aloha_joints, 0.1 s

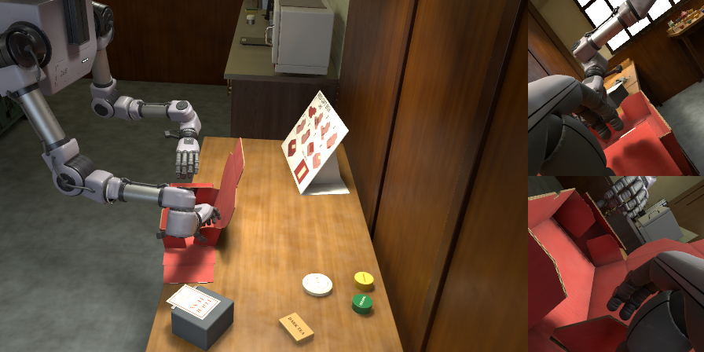R joints 20 3 71 64 -87 -109, 507 -108 851, 26 40 -88, -21 91 36, 44, tips 15 17 124, 23 76 126, 5 76 125, -13 76 122, -34 77 109. L joints -12 16 110 80 -76 -73, 352 137 892, 10 -49 -87, -23 84 -50, 56, tips 15 -11 124, 24 -82 126, 5 -83 125, -14 -83 122, -36 -83 110. Torso joints 560. Base. Camera 878 -1340 1763, -14 86 -49, 98 18 5
[-0.201, 0.278, 1.916, 1.388, -1.321, -1.278, 0.59, 0.015, -0.011, 0.124, 0.024, -0.082, 0.126, 0.005, -0.083, 0.125, -0.014, -0.083, 0.122, -0.036, -0.083, 0.110, 0.343, 0.058, 1.244, 1.116, -1.518, -1.897, 0.46, 0.015, 0.017, 0.124, 0.023, 0.076, 0.126, 0.005, 0.076, 0.125, -0.013, 0.076, 0.122, -0.034, 0.077, 0.109, 0.560, 0.000, 0.000, 0.000]

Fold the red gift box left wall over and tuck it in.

[-0.202, 0.278, 1.917, 1.388, -1.321, -1.278, 0.58, 0.015, -0.011, 0.124, 0.024, -0.082, 0.126, 0.005, -0.083, 0.125, -0.014, -0.083, 0.122, -0.036, -0.082, 0.110, 0.340, 0.058, 1.248, 1.116, -1.518, -1.895, 0.45, 0.015, 0.019, 0.124, 0.023, 0.074, 0.126, 0.005, 0.074, 0.125, -0.013, 0.074, 0.122, -0.034, 0.075, 0.109, 0.560, 0.000, 0.000, 0.000]
